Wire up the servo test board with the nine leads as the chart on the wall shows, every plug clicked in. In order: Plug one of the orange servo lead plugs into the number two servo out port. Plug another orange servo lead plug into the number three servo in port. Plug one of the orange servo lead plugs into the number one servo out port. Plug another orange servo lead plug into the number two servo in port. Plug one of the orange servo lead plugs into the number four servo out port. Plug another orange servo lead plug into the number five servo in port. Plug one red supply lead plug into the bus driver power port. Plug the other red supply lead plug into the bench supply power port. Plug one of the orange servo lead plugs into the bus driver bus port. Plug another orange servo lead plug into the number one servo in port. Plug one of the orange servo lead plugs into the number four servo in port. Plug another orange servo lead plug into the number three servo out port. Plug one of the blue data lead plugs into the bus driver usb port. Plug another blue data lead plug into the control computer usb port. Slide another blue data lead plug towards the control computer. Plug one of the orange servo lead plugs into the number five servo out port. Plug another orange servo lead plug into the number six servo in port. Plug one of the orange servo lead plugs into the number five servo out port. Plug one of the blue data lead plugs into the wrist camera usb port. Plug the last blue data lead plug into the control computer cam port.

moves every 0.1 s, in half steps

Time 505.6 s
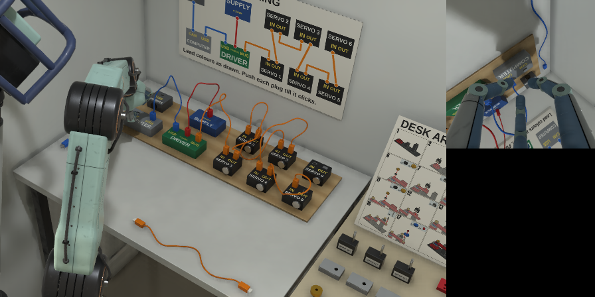C540 R450757601504580559497441581030t500477647i520511647m480511647e446677483

R483488490495462501500
R483490490496462500500
R481488489494462499500
R478490489494462499500
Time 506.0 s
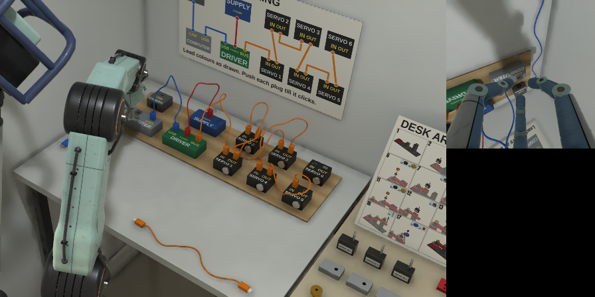C540 R445755598488583555475444579030t500477647i520511647m480511647e447677482

R478492489493462500500
R477492491494464499500
R477494491492464498500
R477494491492464498500
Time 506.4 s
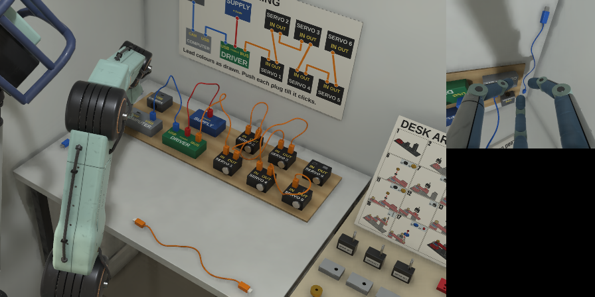C540 R440754596476586545453449572030t500477647i520511647m480511647e447678484

R477496491493462496500
R477498491491464495500
R477498491491464495500
R478498494493464493500
